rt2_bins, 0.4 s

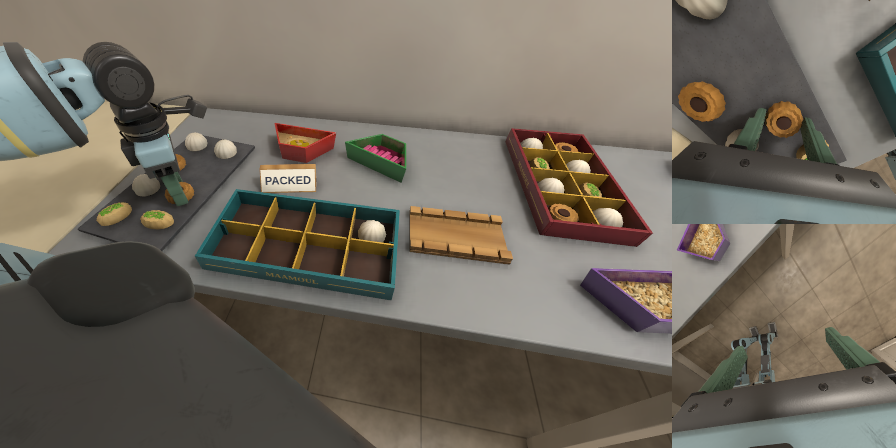R 396 -345 274, 0 0 -100, 0 -100 0, 110. L 374 543 26, 1 1 -100, -45 -89 -1, 50. Base. Camera 193 46 405, 55 39 -74, 58 -81 0

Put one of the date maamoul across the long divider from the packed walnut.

0 128 128 128 128 128 128 0 128 128 132 128 128 128 146 128 128 128
